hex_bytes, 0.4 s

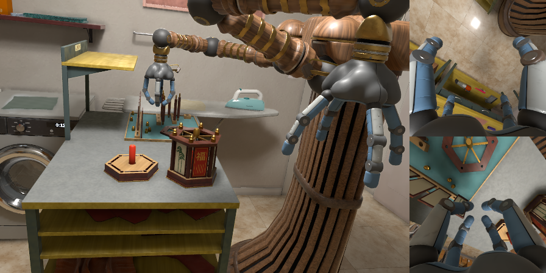R -180 343 1409, 0 100 0, 3 0 -100, 34, tips 0 -27 179, 26 0 179, 0 27 179, -27 0 179. L 297 204 570, 0 100 0, -2 0 100, 195, tips 0 110 179, 110 0 179, 0 -110 179, -110 0 179. Base. Camera 544, 3 33 94, 99 -10 0

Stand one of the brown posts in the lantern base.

81D3497C6800800800D3C8008008008008008008008008008008008007FF8047FE800800800000800800800800800800800800800800800800800800800
